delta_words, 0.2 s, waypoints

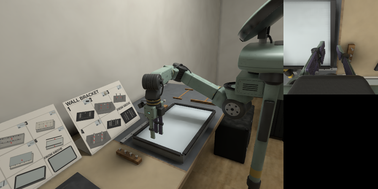R 24 437 675, 0 100 0, -61 0 -79, 36. Base. Camera 548, -3 34 94, 100 9 0

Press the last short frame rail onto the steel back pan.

R right 32 up 77 away 8 tipaway 0 open 24 B500500500
